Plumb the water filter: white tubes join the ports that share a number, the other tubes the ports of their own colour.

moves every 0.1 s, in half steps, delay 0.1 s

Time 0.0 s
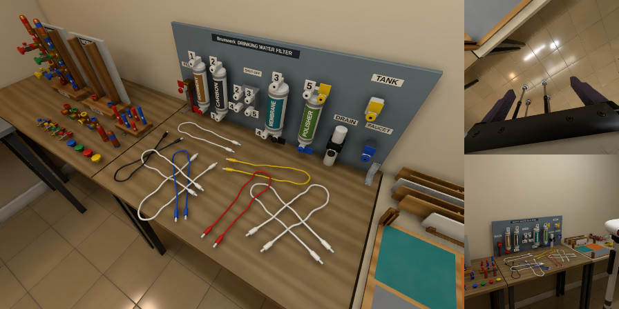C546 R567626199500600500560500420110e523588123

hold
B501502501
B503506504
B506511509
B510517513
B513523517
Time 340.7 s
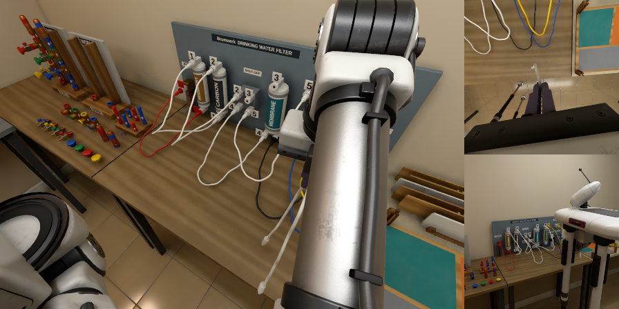C546 R524577305504599509591500458004e489554223

hold
hold
hold
hold
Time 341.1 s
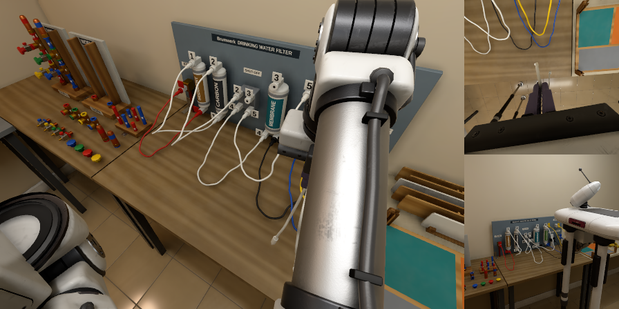C546 R524577305504599509591500458004e489554223

hold
hold
hold
hold
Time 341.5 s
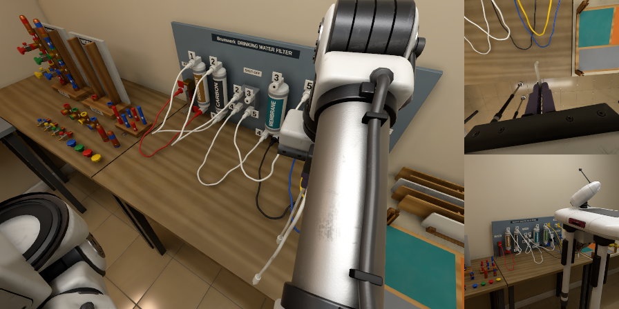C546 R524577305504599509591500458004e489554223

hold
hold
hold
hold
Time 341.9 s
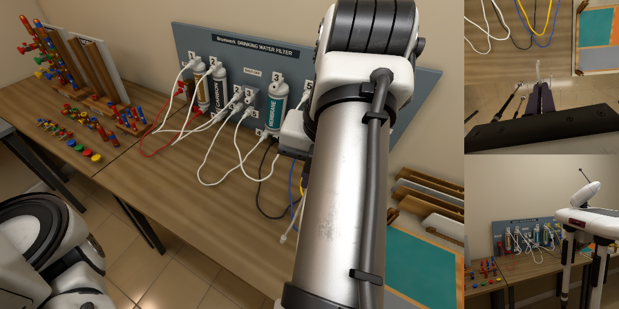C546 R524577305504599509591500458004e489554223

hold
hold
hold
hold
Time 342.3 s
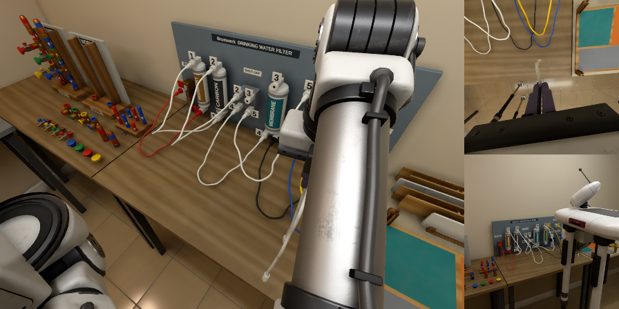C546 R524577305504599509591500458004e489554223

hold
hold
hold
hold
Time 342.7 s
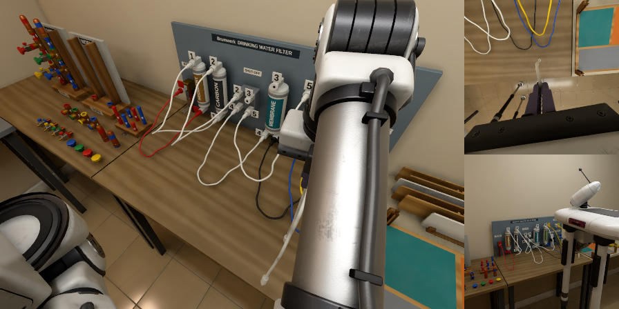C546 R524577305504599509591500458004e489554223

hold
hold
hold
hold
